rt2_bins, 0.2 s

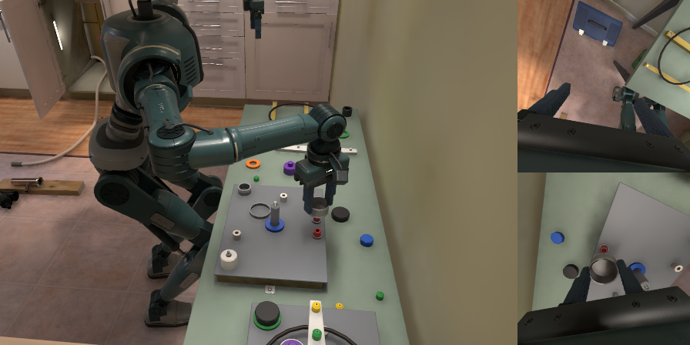R 392 -490 132, 1 0 -100, -94 -34 -1, 46. L 387 402 249, 0 0 -100, 0 -100 0, 110. Base. Camera 145 -1172 741, 13 80 -59, 99 -16 0

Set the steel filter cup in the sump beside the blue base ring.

0 101 150 142 128 128 128 161 128 128 128 128 128 128 0 128 128 128
